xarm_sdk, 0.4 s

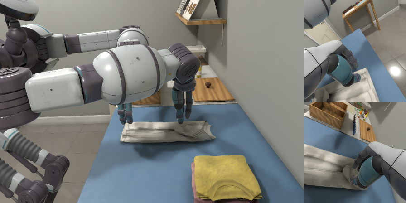R 842 -92 88, -2 -1 -100, 14 99 -1, 24, tips 21 36 153, 30 80 154, 6 81 154. L 640 -117 87, 0 -8 -100, -22 97 -8, 22, tips 21 -37 153, 30 -79 154, 6 -79 155. Base. Camera 911 -921 479, -19 91 -37, 98 19 -5
right.set_servo_cartesian([842.2, -92.1, 88.4, -179.2, -0.9, 171.8])
right.set_gripper_position(173)
right.move_thumb(21.4, 35.9, 153.1)
right.move_index(29.6, 80.4, 154.2)
right.move_middle(6.0, 80.6, 154.4)
left.set_servo_cartesian([640.0, -116.7, 87.0, -175.7, -1.2, -167.5])
left.set_gripper_position(154)
left.move_thumb(21.3, -37.1, 152.9)
left.move_index(29.8, -79.1, 154.1)
left.move_middle(5.6, -78.9, 154.6)
base.move(0.0, 0.0, 0.0)

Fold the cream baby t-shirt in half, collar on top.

right.set_servo_cartesian([820.7, -111.3, 89.7, -180.1, -3.3, 164.7])
right.set_gripper_position(248)
right.move_thumb(21.5, 30.6, 153.1)
right.move_index(29.6, 85.0, 154.2)
right.move_middle(6.0, 85.2, 154.4)
left.set_servo_cartesian([636.1, -99.5, 87.9, -175.4, -3.9, -158.0])
left.set_gripper_position(249)
left.move_thumb(21.4, -30.0, 152.9)
left.move_index(29.8, -85.4, 154.2)
left.move_middle(5.6, -85.9, 154.6)
base.move(-0.1, 0.0, 0.0)
